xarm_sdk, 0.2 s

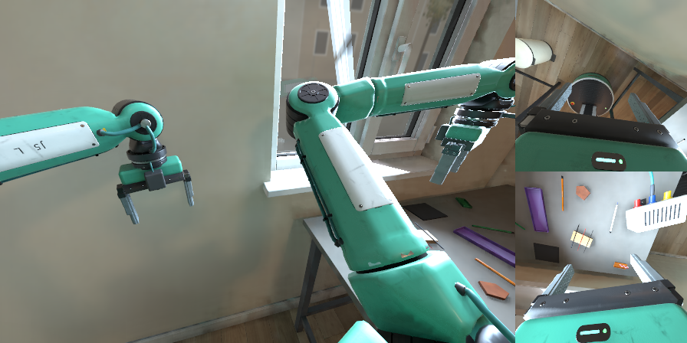R 210 -662 277, -1 0 -100, 0 100 0, 110. L 538 -38 206, 0 0 -100, 0 -100 0, 110. Base. Camera 137 -52 473, 76 -48 -45, -53 -85 0
right.set_servo_cartesian([210.2, -661.9, 277.2, 179.9, -0.3, -180.0])
right.set_gripper_position(850)
left.set_servo_cartesian([538.1, -38.3, 206.1, -179.9, 0.3, 0.1])
left.set_gripper_position(850)
base.move(0.0, 0.0, 0.0)

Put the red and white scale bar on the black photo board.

right.set_servo_cartesian([206.6, -661.1, 278.3, 179.9, -0.2, -180.0])
left.set_servo_cartesian([534.8, -37.8, 207.7, -179.9, 0.2, 0.0])
base.move(0.0, 0.2, 0.0)
